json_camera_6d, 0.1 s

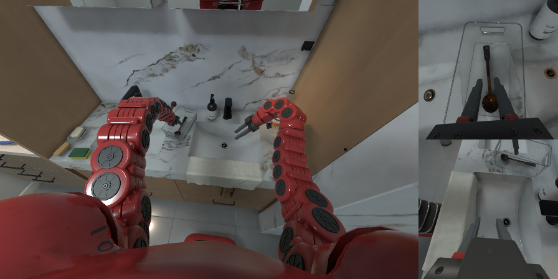R 156 -28 786, -56 47 68, 11 -78 62, 36. L -206 -105 936, 11 13 99, 98 15 -13, 26. Camera 737, 0 -62 -79
{"right": {"position": [0.156, -0.028, 0.786], "rotation": [-0.819, -0.422, -0.388, 0.107, -0.777, 0.620], "gripper": 0.036}, "left": {"position": [-0.206, -0.105, 0.936], "rotation": [0.167, -0.979, 0.113, 0.980, 0.153, -0.128], "gripper": 0.026}}

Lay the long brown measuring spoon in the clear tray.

{"right": {"position": [0.156, -0.028, 0.786], "rotation": [-0.820, -0.422, -0.387, 0.107, -0.777, 0.620], "gripper": 0.036}, "left": {"position": [-0.205, -0.105, 0.936], "rotation": [0.169, -0.979, 0.114, 0.980, 0.155, -0.125], "gripper": 0.026}}
